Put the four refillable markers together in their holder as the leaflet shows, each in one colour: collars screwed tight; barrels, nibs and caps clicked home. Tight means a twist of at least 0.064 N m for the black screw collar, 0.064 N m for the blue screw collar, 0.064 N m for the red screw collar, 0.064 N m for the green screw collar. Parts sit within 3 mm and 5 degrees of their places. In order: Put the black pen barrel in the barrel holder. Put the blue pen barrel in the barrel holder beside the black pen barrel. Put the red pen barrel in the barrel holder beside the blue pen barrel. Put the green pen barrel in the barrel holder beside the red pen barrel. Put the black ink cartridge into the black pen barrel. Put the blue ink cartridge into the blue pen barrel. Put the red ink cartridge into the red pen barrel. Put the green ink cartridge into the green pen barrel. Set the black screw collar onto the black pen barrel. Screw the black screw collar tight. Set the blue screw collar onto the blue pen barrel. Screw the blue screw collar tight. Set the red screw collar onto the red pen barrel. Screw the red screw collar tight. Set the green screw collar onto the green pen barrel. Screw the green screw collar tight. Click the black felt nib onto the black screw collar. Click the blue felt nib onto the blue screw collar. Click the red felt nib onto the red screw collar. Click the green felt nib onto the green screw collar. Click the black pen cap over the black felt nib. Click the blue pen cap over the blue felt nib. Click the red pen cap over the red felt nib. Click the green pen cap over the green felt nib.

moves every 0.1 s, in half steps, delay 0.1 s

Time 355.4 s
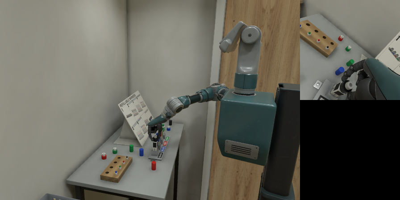C515 R507621518500600500403500525002t503534625i530557626m507545570r490542562l479541556e602564554

Rt513509498i492487495
Rt514509498i492487495
Rt514509497i491487494
hold
Rt513513495i493486493
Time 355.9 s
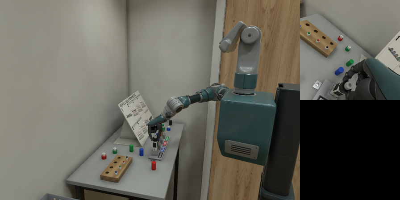C515 R506621518499600500403499525008t508530625i525559626m507545570r490542562l479541556e602564554

Rt513515495i494485493
Ri494485494
Rt511517494
hold
Rt503498499i498504500
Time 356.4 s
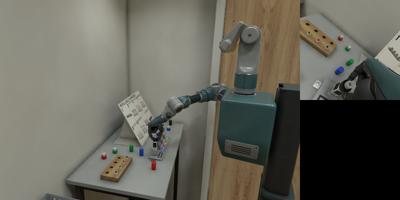C515 R507621518500600500403500525011t516527625i516561625m507545570r490542562l479541556e603564554

Rt502496500i499506500
Rt499496500i501506500
Rt493499500i506503500
Rt486503500i513498500
R502500499t484507500i515494500
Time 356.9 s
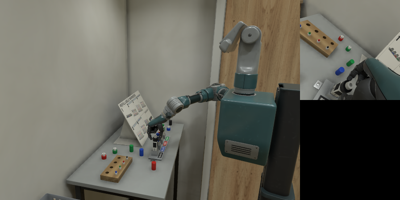C515 R507621518500600500403500525017t510523624i522566626m507545570r490542562l479541556e602564554

Rt489508500i510492500
Rt499510500i501490499
Rt509514499i494486497
Rt513516497i491483494
Rt513509499i492487495
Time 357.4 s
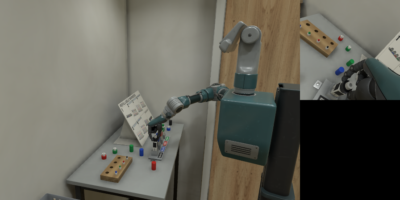C515 R507621518500600500403500525001t503535624i530557626m507545570r490542562l479541556e602564554

Rt513508499
Rt513508498i492487494
Rt513511497i492486494
Rt513512496
Rt513514495i493485493
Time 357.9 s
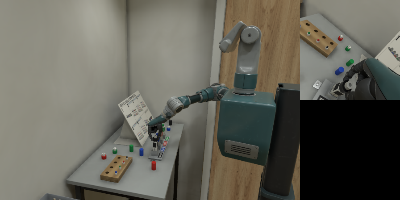C515 R507621518500600500403499525008t508530625i524560626m507545570r490542562l479541556e603564554

Rt512516494
Rt511517494
Rt509518494i499484494
Rt504499500i497502500
Rt503496500i498505500
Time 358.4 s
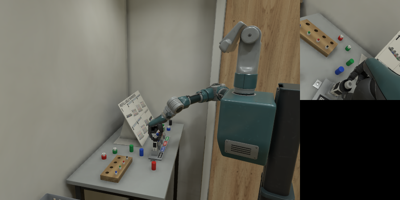C515 R507622518500600500403500525013t516526625i515562625m507545570r490542562l479541556e603564554

Rt501496499i499506500
Rt496497500i504504500
Rt489501500i511500500
Rt484505500i515495500
Rt486508500i513493500
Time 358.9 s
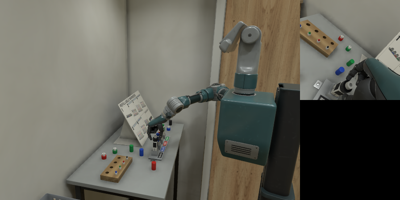C515 R507621518500600500403500525016t507524625i526565626m507545570r490542562l479541556e602564554

R501500497t494510500i505491500
Rt505513499i496487497
Rt512516498i491484495
Rt515509499
hold
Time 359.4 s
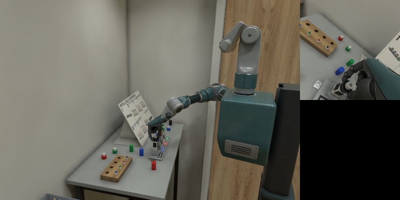C515 R507622518500600500403500525002t503534624i529558626m507545570r490542562l479541556e602564554

Rt513509498
Rt512510497i492486494
Rt513511496
Rt513512495i492486493
Rt513515495i493485493
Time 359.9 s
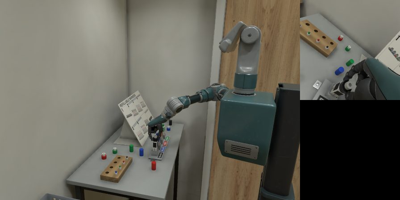C515 R507622518500600500403499525009t509529624i523560626m507545570r490542562l479541556e603564554

Rt512516495
Ri497484494
Rt504500499i497502500
Rt503497499i499504500
Rt502496499i499506500
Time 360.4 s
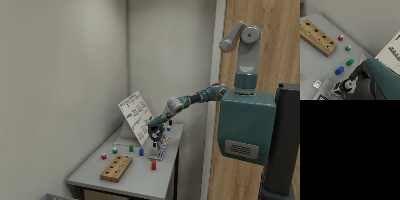C515 R507622518500600500403500525014t516525624i515563625m507545570r490542562l479541556e602564554

Rt499497500i502504500
Rt492500500i508501500
Rt486504500i514497500
Rt484508500i514493500
Rt490509500i508492500
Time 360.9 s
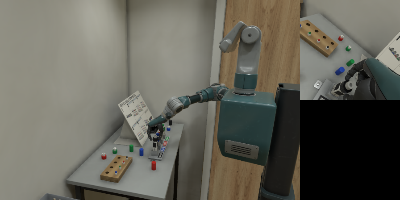C515 R507622518500600500403500525011t501527624i530562626m507545570r490542562l479541556e602564554

Rt501511500i500489499
Rt510514499i493485496
Rt513515498i491484494
Rt514509499i492487495
Ri492487495
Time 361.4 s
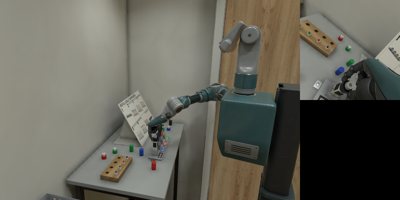C515 R507622518500600500403499525003t504534625i529558626m507545570r490542562l479541556e602564554

Rt514509498i492487494
Rt513511496i492486493
Rt513512495i492486493
Rt513514495
Rt512516495i495485494
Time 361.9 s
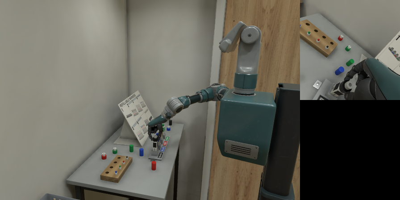C515 R507622518500600500403500525010t511528625i520561626m507545570r490542562l479541556e603564554

Rt511517494i497484494
hold
Rt503499499i498503500
Rt501496500i499506501
Rt500496500i500506500
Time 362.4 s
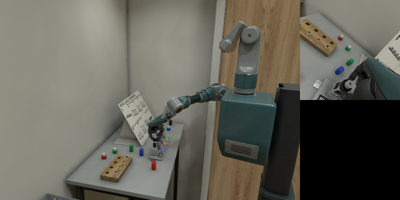C515 R507622518500600500403500525015t516525624i515564626m507545570r490542562l479541556e603564554

Rt495498500i506503500
Rt488502500i512499500
Rt484506500i515494500
Rt488508500i511492500
Rt496510500i503490499
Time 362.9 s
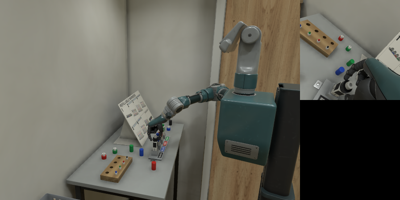C515 R507622518500600500403500525011t501527625i531562626m507545570r490542562l479541556e602564554

R501500497t507513499i495487497
Rt512516498i491484495
Rt514509499i492487495
hold
Rt513509498i492487494
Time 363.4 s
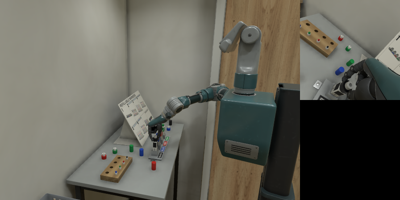C515 R507622518499600500403499525004t505532625i529558626m507545570r490542562l479541556e602564554

Rt513511497
Rt513512496i492486494
Rt513513495
Rt513515495i494485494
Rt512517494
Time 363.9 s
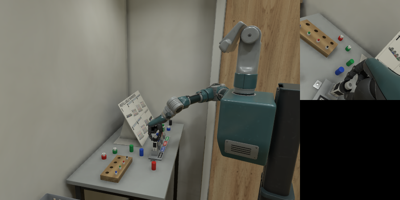C515 R507622518500600500403500525010t512527625i520561626m507545570r490542562l479541556e602564554

Ri497484494
Rt505500500i497502500
Rt503497500i497505500
Rt502496500i499506500
Rt498497499i503504499
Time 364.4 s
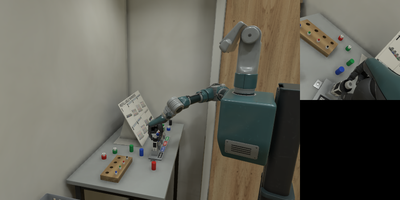C515 R507622518500600500403500525016t517524625i515565626m507545570r490542562l479541556e602564554

Rt490500500i509500500
Rt484505500i514496500
Rt485508500i514493500
Rt493509499i507492499
Rt504512499i498488498
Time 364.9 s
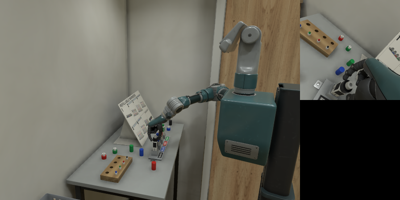C515 R507622518500600500403500525006t500531624i532559625m507545570r490542562l479541556e602564554

Rt511515498i492484495
Rt512514498i491484495
Rt513509499i492487495
Rt513509499
Rt514509498i492487494
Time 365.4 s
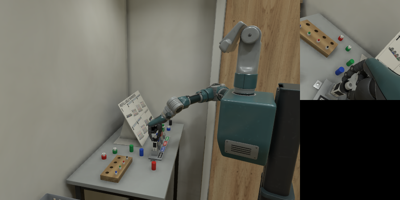C515 R507622518499600500403499525004t505532625i529558626m507545570r490542562l479541556e602564554

Rt514511496i492486493
Rt514513495i492486493
Ri493485494
Rt512516495i494485494
hold
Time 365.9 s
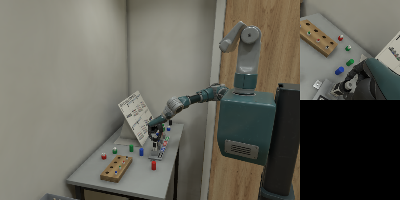C515 R507622518500600500403500525011t514527625i517561626m507545570r490542562l479541556e603564554

Rt509518494
Rt503498499i499503500
Rt502496499i499506500
Rt499496500i500506500
Rt493499500i506503500
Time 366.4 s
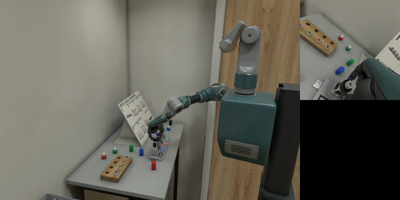C515 R507622518500600500403500525017t517523624i515566625m507545570r490542562l479541556e602564554

Rt486503500i513498500
Rt484507500i515493500
Rt489508500i510492500
Rt499510500i502490499
R501500497t509514499i494486497
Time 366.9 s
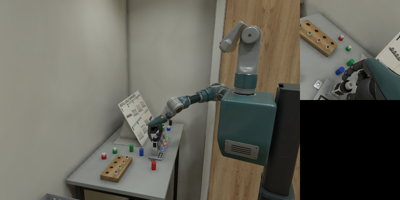C515 R507622518500600500403500525004t501533625i531558625m507545570r490542562l479541556e602564554

Rt513516498i491484495
Rt513509499i491487495
Rt513509499
Rt513509498
Rt513511496i493486493
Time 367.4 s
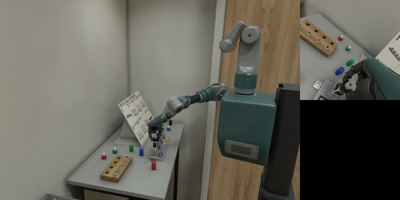C515 R507622518499600500403499525006t506531625i527559626m507545570r490542562l479541556e602564554

Rt513513495
Rt513514495i493485493
Rt512516495i495485494
Rt511517495
Rt510518494
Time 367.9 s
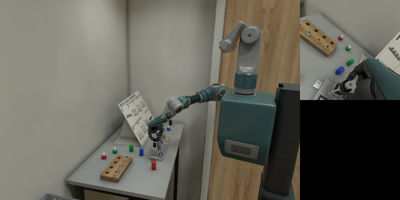C515 R507622518500600500403500525011t514527625i517561625m507545570r490542562l479541556e602565554

Rt504499499i498502500
Rt503496499i498505500
Rt501496500i498506500
Rt496498500i504504500
Rt489501500i511500500
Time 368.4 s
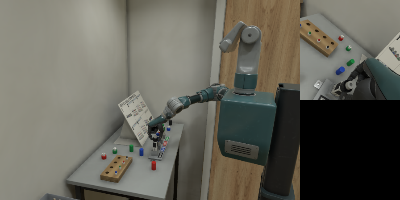C515 R507622517500600500403500525018t516523624i516567626m507545570r490542562l479541556e602565554

Rt484506500i515495500
Rt486508500i513493500
Rt494509500i505491499
Rt505513499i496487497
Rt512516498i491484495
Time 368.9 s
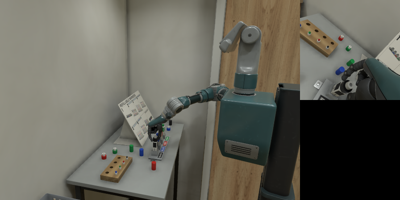C515 R507622518500600500403500525002t502534624i530557625m507545570r490542562l479541556e602565554

Rt514510499
hold
Rt513509498i492487495
Rt513510497i492486494
Rt513512496i492486494
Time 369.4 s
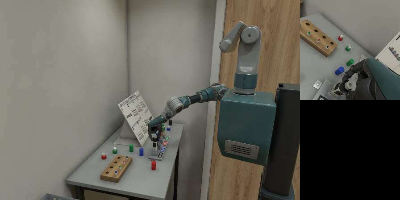C515 R507622518499600500403499525006t506531625i527559626m507545570r490542562l479541556e602564554

Rt513514495i493486493
R502500496t513515495
Ri495485494
Rt510518494
Rt504500499i496501500
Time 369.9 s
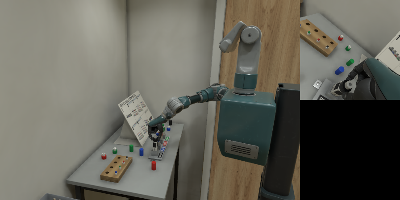C515 R507622518500600500403500525011t515527625i517561625m507545570r490542562l479541556e603565554

Rt502497499i498504500
Rt502496500i499505500
Rt499497500i502504500
Rt492499500i508501500
Rt486504500i514497500
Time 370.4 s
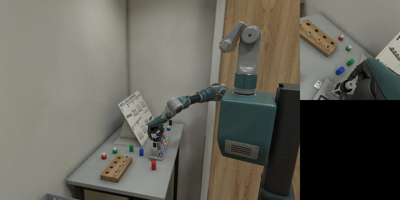C515 R507622518500600500403500525018t514523624i518567626m507545570r490542562l479541556e602565554

Rt484507500i514493500
Rt491509500i509492500
R501500497t501511499i500489498
Rt510515499i493485496
Rt512515497i490484494
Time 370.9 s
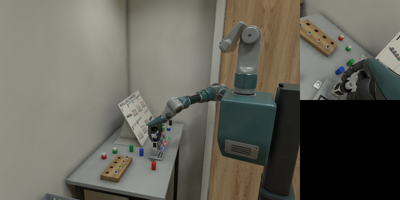C515 R507622518500600500403500525002t502534624i531557625m507545570r490542562l479541556e602565554

Rt513509499i491487495
Rt513508499
Rt514509498i493487494
Rt513511497i493487494
Rt514512496
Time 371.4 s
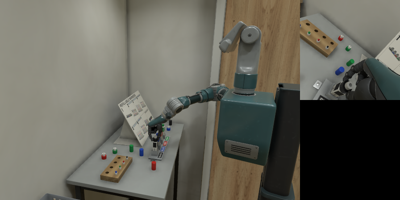C515 R507622518500600500403500525007t506531625i525560626m507545570r490542562l479541556e602565554

Rt514514495i494485493
Rt514515495i495485494
hold
Rt513516495i498484494
Rt508497500i496503500
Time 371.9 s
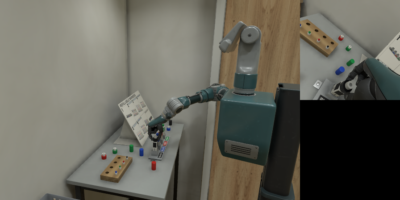C515 R507622518500600500403500525010t510528624i517561625m507545570r490542562l479541556e603565554

Rt508494500i497506500
Rt506494500
Rt498497500i505503500
Rt488502500i512499500
Rt484506500i515494500
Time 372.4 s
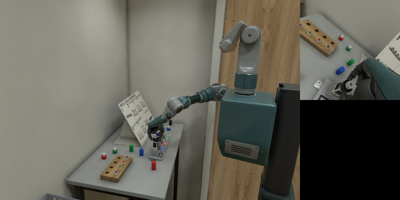C515 R507622518500600500403500525018t511523624i521566626m507545570r490542562l479541556e602565554

Rt487509500i511492500
Rt497510500i503491499
Rt507513499i495487497
Rt512516498i491484495
Rt514509499i492487495
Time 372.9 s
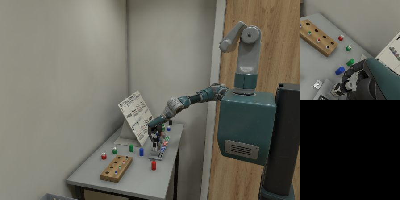C515 R507622518500600500403500525002t503534624i529557626m507545570r490542562l479541556e602565554

hold
Rt514509498i493487494
Rt514510497i493487494
Ri492486494
Rt515511496
Rt516512496i493485494
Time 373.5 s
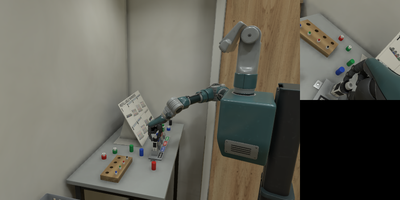C515 R506622518499600500403499525004t505533623i523559626m507545570r490542562l479541556e603565554

Rt516512496i495485494
hold
Rt509510497i501487495
Rt507500499i500497498
Rt507491501i499507500
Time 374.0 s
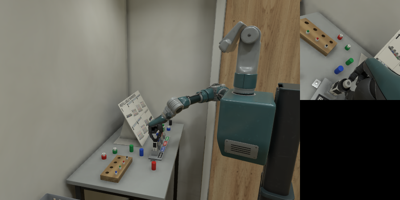C515 R507622519500600501403500526004t510533623i516558624m507545570r490542562l479541556e603565554

Rt508489502i499509501
Rt507491502i499508501
Ri500504501
Rt500499500
Rt499499500i501500500
